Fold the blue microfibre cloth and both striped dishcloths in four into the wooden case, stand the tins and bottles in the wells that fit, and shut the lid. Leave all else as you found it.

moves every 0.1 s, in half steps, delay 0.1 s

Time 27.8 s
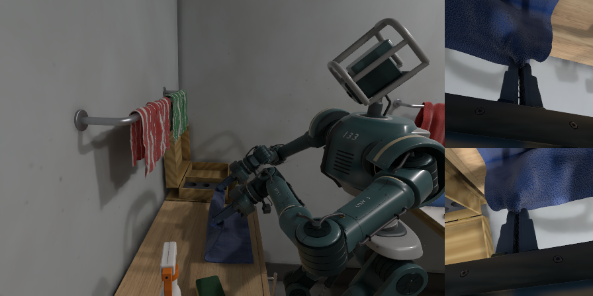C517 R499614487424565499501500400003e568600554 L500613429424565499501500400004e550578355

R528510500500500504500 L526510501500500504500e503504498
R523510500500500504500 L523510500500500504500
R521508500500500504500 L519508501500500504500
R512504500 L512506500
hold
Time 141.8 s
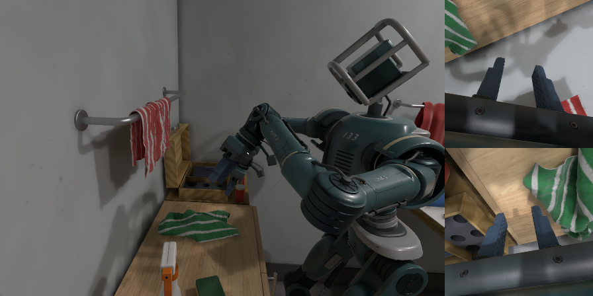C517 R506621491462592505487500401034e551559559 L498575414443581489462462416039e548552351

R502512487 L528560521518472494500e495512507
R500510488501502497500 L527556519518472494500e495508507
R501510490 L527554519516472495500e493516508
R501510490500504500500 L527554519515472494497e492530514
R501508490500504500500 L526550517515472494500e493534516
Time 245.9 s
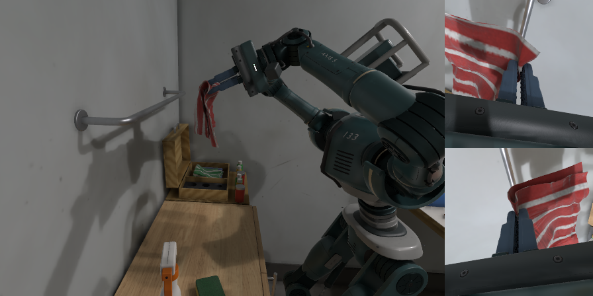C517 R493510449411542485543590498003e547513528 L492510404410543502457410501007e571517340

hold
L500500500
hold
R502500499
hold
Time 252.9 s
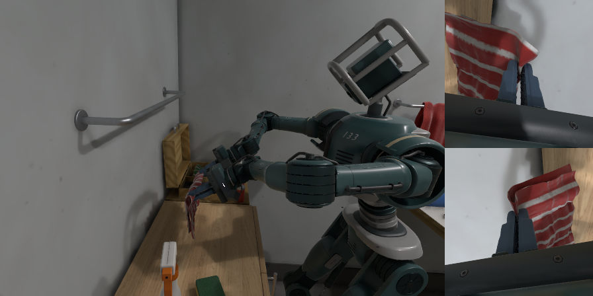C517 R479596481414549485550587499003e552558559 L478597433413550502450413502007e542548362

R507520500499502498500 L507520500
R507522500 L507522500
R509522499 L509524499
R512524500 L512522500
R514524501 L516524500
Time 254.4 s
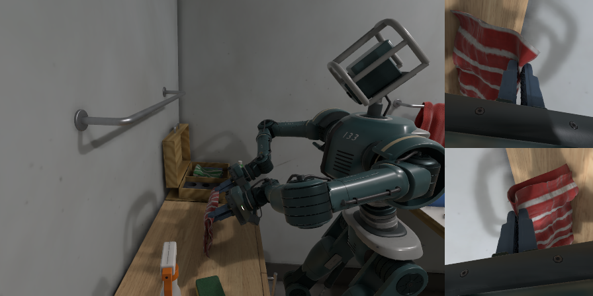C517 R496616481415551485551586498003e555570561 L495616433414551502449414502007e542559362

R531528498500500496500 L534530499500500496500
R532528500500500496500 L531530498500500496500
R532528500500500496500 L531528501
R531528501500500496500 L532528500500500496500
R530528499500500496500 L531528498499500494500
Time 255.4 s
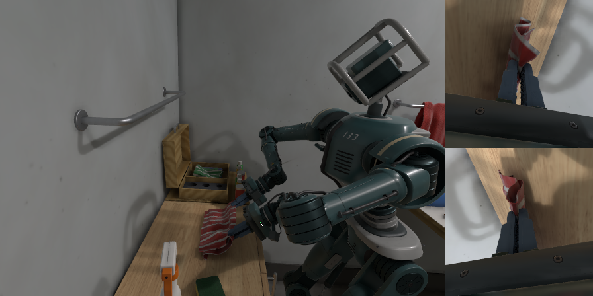C517 R512632481420558485559581498003e558577561 L511632432419559502441419502007e543569364

R522524499501500495500 L523524500500500496500
R521520500499500494500 L522522499500500496500
R521520500 L521520500500500496500
R521518500500500496500 L520518498500500496500
R518516499500500496500 L518516499500500496500
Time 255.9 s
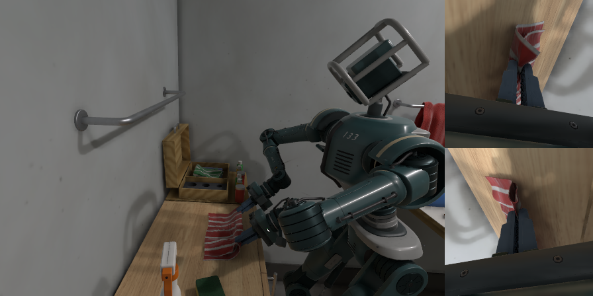C517 R518637481423562485563578498003e559581560 L517637432422562502438422502007e543573364

R514514501500500496500 L515514498500500496500
R512512500501500497500 L513512499500500496500
R507508500 L507508500
hold
R500500500 L500500500
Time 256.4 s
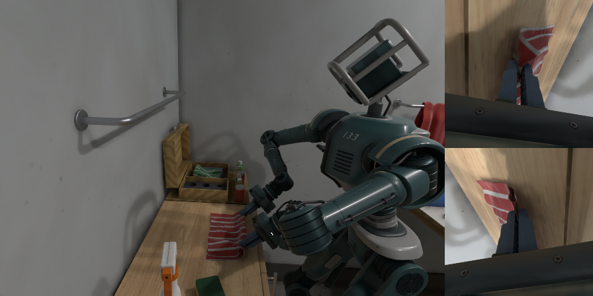C517 R521640481424563485564577498003e560582560 L520640432424564502436423502007e544575364

hold
R500500500500500500507 L500500500500500500506
R503498501 L503500501
R506498503500500500508 L505498501500500500503
R508496502 L507496500
R508494502500500500506 L509494499501500502506
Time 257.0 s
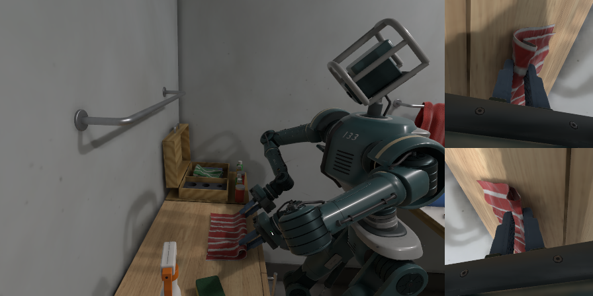C517 R522640481424563485564577498016e560582561 L521640432424564502436424502016e544575364

R510492501 L512492500e496492505
R514492501500500500504 L514490501500500500504e496492505
R517490502 L515488503
R519486501 L518488499
R521482500501500497500 L522484501501500497500
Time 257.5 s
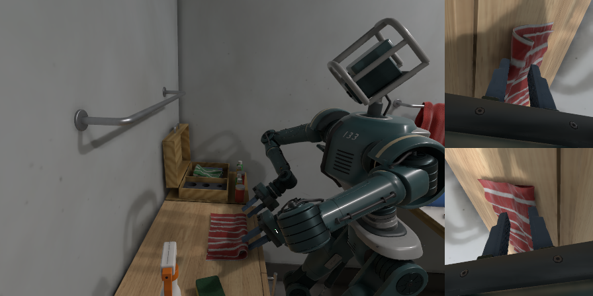C517 R526637481424563485564576498026e561582562 L524637432423564502436423502026e543574365

R522478501500500496506e496488500 L523480500500500496506
R519474501501500495500 L521474500500500493500
R519472501500500493500 L516472500500500493500
R512482500 L510482501500500496500
hold
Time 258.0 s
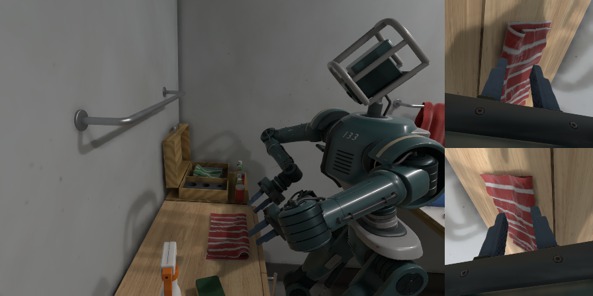C517 R531631481427567485568573498032e560579562 L530631432427568503432426502032e543572364

hold
hold
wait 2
R493496500498504497500
R487492501496508493500
R482490501493510492500
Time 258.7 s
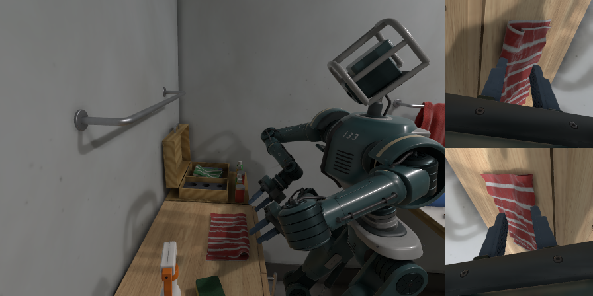C517 R530630481428568486569572496032e560578562 L530631432427568503432427502032e543572364

R481488504493512492497 L500498500
R480486505493514492500
R478486506492514491500
R478486506492514491500
R477484509491514489500
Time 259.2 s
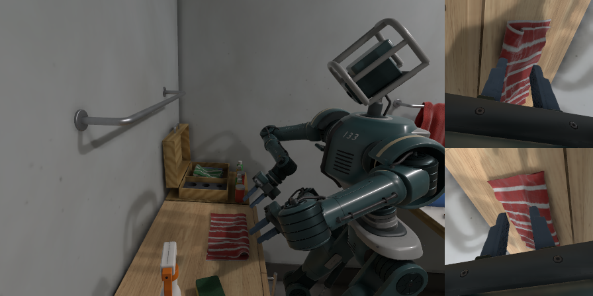C517 R525626482432573489573566482029e559575563 L530631432427568503432427502032e543572364

R476482511491516489500
R476480511491518489496
R477480513491520489500
R477476516490520490497
R476472523490522490500
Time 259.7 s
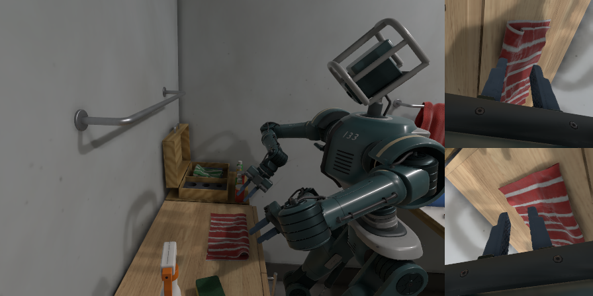C517 R518621486439579493575555464022e559571564 L530631432427568503432427502032e543572364

R477468527491522489497
R476466535491524489500
R476464542489526488496
R477462548489526488500e522470522
R477462552490526487497e523466524
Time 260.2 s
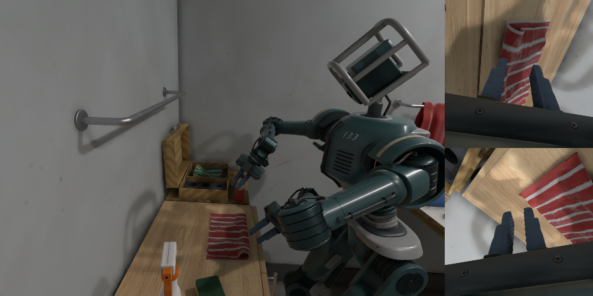C517 R512612495447584497570542442015e563564569 L530631432427568503432427502032e543572364

R477468555490526487500
R478474557489526488500
R480484560490526490500
R480492560490526490497 L500500500
R481500562492526491500
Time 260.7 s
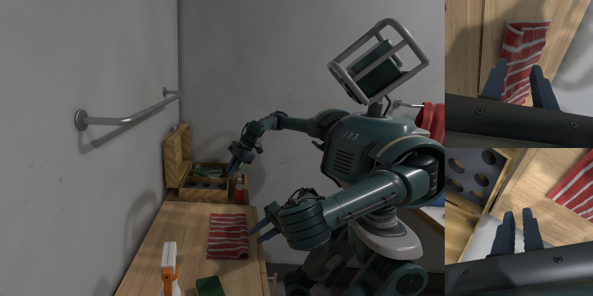C517 R506605511456590500557528423008e571560575 L530631432427568503432427502032e543572364

R483502566493524492500
R484502572492524493500
R483500575491524492500
R483502575491524492500
R483502575492524493503
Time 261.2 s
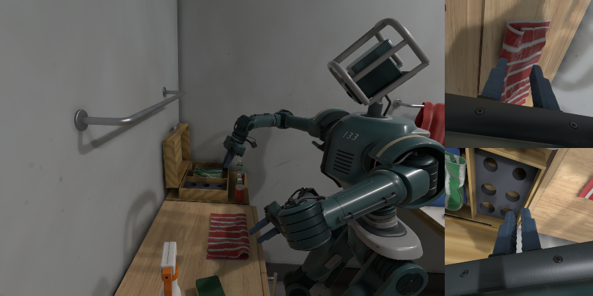C517 R502605530464593502539517410008e578559579 L530631432427568503432427502032e543572364

R485500578492524493503
R486500575492524493492
R486502575493524492500
R487502573493522492500
R487502570494520494500
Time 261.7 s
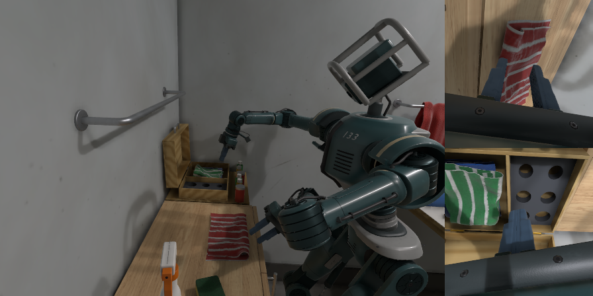C517 R498605551471596501519507402000e583558580 L530631432427568503432427502032e543572364

R486504568495516496500
R486508568497512495500e497496499
R486514568498510497500e495496499
R485518566498508497500e492498498
R487522565498506497500
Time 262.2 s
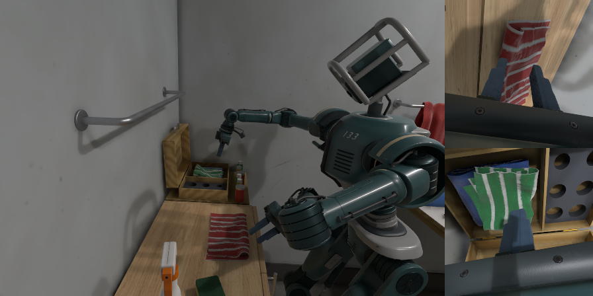C517 R495608569475597501506502400000e582558580 L530631432427568503432427502032e543572364

R487524561499506498500
R489526553501508497500
R490528547500508496500
R493528539498506497500
R494528529499504498500
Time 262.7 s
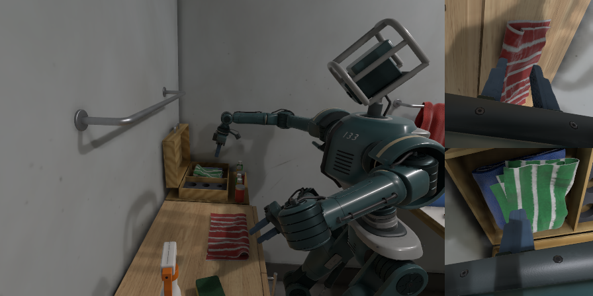C517 R492615584479598500500500400000e578560578 L530631432427568503432427502032e543572364

R495528524500504500500
R496532516
R496536514
R498538513
R499536510
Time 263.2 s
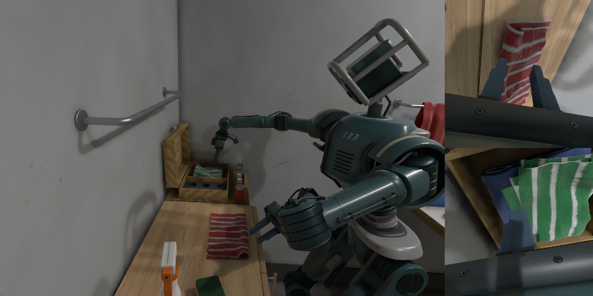C517 R491624590479598500498500400000e575563577 L530631432427568503432427502032e543572364

R499534505
R499530503
R501518502
R500506500
hold
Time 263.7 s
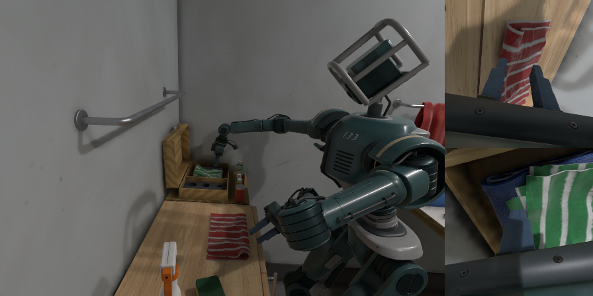C517 R491631591479598500498500400000e574565576 L530631432427568503432427502032e543572364

hold
R498512504
R494522506
R494528506
R495528503
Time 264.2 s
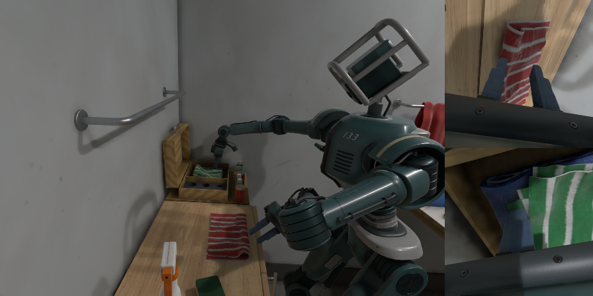C517 R490635592479598500498500400000e573567575 L530631432427568503432427502032e543572364

R497524502500502500500
R498520501
R500514500
R502508499
R505504497
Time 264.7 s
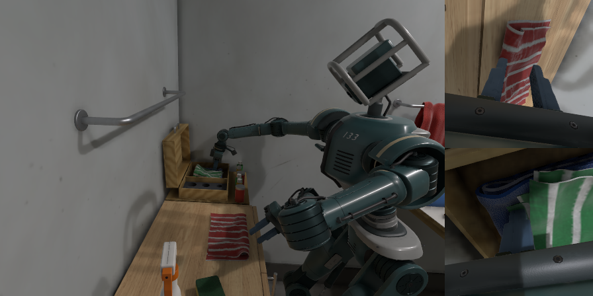C517 R489639592479598501497500400000e571569574 L530631432427568503432427502032e543572364

R510504497
R515504494
R517504493
R518502494
R518502494
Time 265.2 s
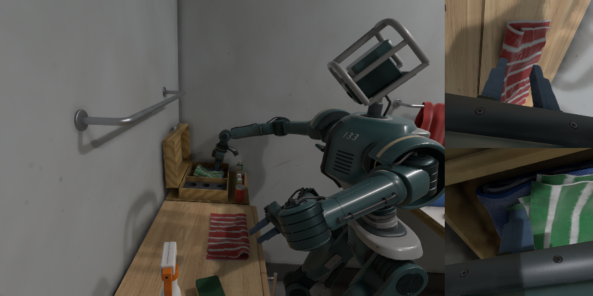C517 R492639591479598501497500400000e575568576 L530631432427568503432427502032e543572364

R515504494
R513504495
R511504496
R510504497
hold
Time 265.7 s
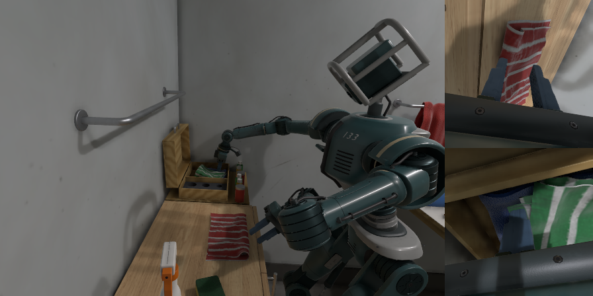C517 R495639589479598501497500400000e578567578 L530631432427568503432427502032e543572364

R504502500
hold
hold
R502496499499498498500
R503486498
R501478502
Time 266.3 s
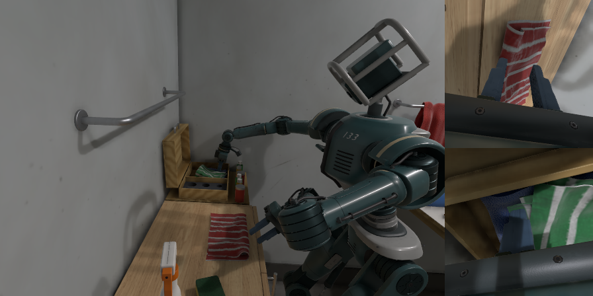C517 R495638589479598500497500400000e579566578 L530631432427568503432427502032e543572364

R498474504
R493472504
R491472505
R491478505
R494484506
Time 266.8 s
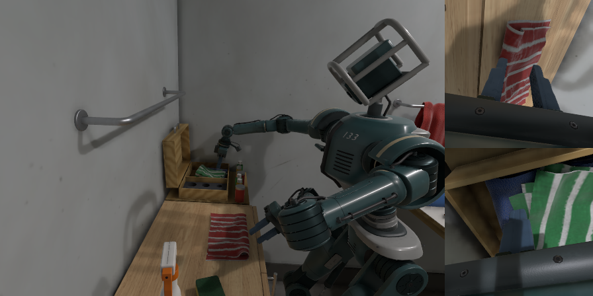C517 R494631590480598500498500400000e578565578 L530631432427568503432427502032e543572364

Re493490500
R498498501
hold
hold
R504502502497500499510
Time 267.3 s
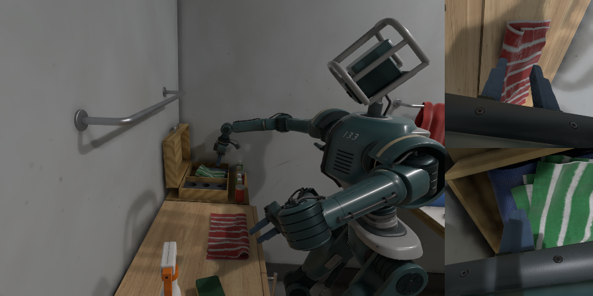C517 R494630591480598500498500400000e578563578 L530631432427568503432427502032e543572364

R507506505496500500515
R508510507493498500500
R507512505491498501500
R505518501491498501500
R505522501
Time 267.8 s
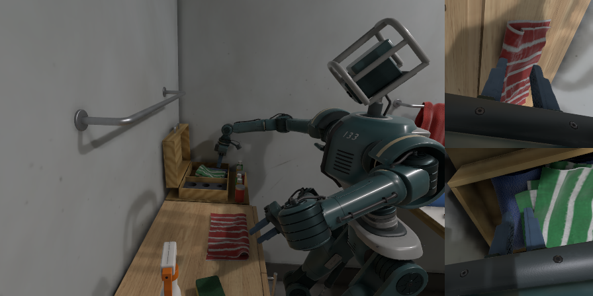C517 R495632592479598494499494400015e578564578 L530631432427568503432427502032e543572364

R502526499
R500524500
R500522500
R500518500
R500514500
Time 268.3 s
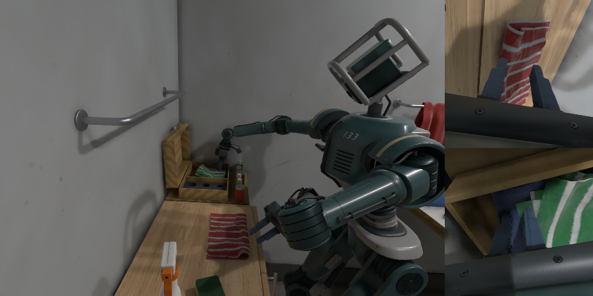C517 R496639592480598493499492400015e577567577 L530631432427568503432427502032e543572364

R500510500500500500504
R501506502
R500506504500500500506
R501504506502500499500
R500504504503500498504
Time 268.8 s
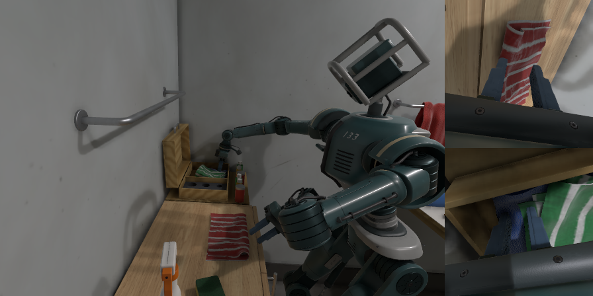C517 R496640593479598493499492400024e577567577 L530631432427568503432427502032e543572364

R500504504
R500504504502500499505
R500504507503500501500
R499504505503500501500
hold
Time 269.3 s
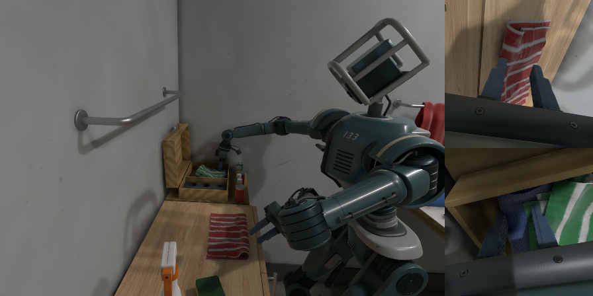C517 R496640594479598495499494400033e577567577 L530631432427568503432427502032e543572364

hold
R496504500
R493504500
R487504498
R487504498
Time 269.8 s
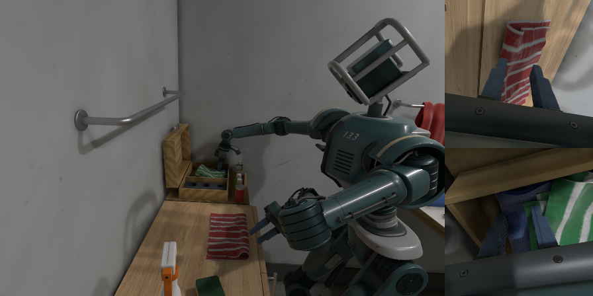C517 R494640594479598495499495400033e575568576 L530631432427568503432427502032e543572364

R487502498
R486502496
R486504496
R487504498
R492502498
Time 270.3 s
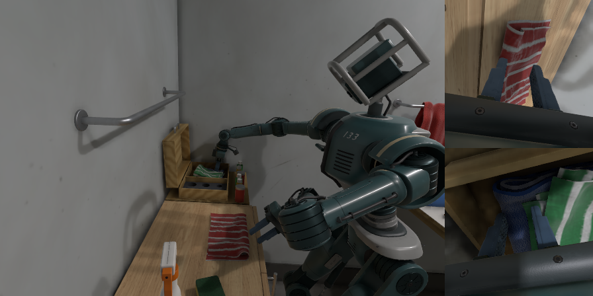C517 R491640593480598495499495400033e572568574 L530631432427568503432427502032e543572364

hold
hold
hold
R498488501 L499498498
R497472499502500499503 L497498495
R499462498 L497496495
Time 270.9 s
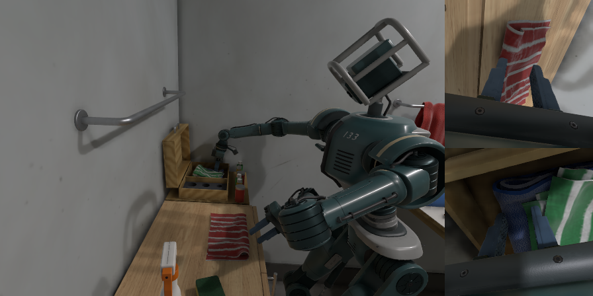C517 R491638593480598495499495400033e572567575 L530630432427568502432427502032e543571364

R501458497 L497496495
R502456499 L496494493
R501456497 L498494492
R500456493 L498494492
R500458488502500499504 L495494491
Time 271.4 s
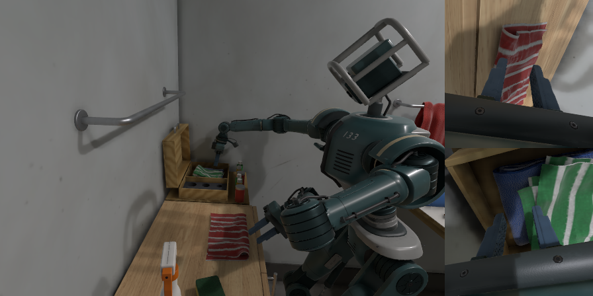C517 R491626592480598496499496400036e575563576 L529629430427568503432427502032e544570361

R503456477 L495494491
R508456463502500499507 L497494490
R512456449504502500500 L497494490
R512460440504502500500 L496494489
R513470435503500498500e513484506 L494492490
